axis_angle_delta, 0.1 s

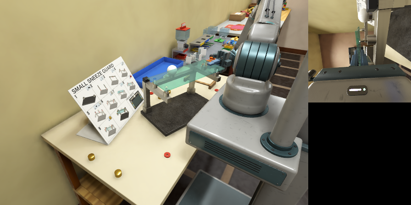R 293 -243 242, 30 95 1, 3 0 -100, 5. Base. Camera -33 638 630, 51 -65 -56, -80 -61 -2

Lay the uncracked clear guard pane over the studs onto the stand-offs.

position: 0.0 0.0 -0.8; rotation: 0.93 -0.24 -0.29 0.9; gripper: 0.0
base: 0.0 0.0 0.0
